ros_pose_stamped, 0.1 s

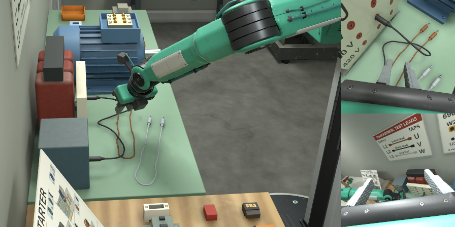R 506 -177 545, 83 51 -22, 44 -85 -31, 110. L 647 15 81, 22 -57 -79, -93 -36 -1, 26. Camera 876 1427 871, -22 -84 -49, -97 22 5
right_pose: {position: {x: 0.5060, y: -0.1772, z: 0.5445}, orientation: {x: -0.777, y: -0.090, z: -0.565, w: 0.263}}
right_gripper: {position: 0.1100}
left_pose: {position: {x: 0.6469, y: 0.0147, z: 0.0807}, orientation: {x: 0.779, y: -0.538, z: 0.267, w: 0.181}}
left_gripper: {position: 0.0256}

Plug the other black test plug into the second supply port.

right_pose: {position: {x: 0.5062, y: -0.1766, z: 0.5447}, orientation: {x: -0.777, y: -0.091, z: -0.565, w: 0.262}}
left_pose: {position: {x: 0.6326, y: -0.0211, z: 0.0776}, orientation: {x: 0.713, y: -0.623, z: 0.244, w: 0.210}}
